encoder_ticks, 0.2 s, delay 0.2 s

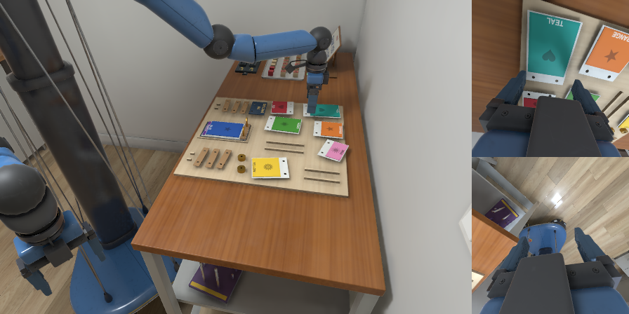R joints -7 9 105 0 -113 7, 474 -165 90, 0 0 -100, 0 -100 0, 94. L joints 60 38 54 0 -92 -21, 365 707 57, 0 -1 -100, 63 -78 0, 94. Torso joints 730. Base. Camera 940 -117 626, -60 48 -64, 66 75 -5
1966,2147,3241,2048,757,2130,94,2730,2475,2665,2048,1000,1811,94,730,0,0,2048

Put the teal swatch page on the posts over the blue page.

1966,2147,3240,2048,757,2130,94,2733,2524,2553,2047,1067,1807,94,730,0,0,2048
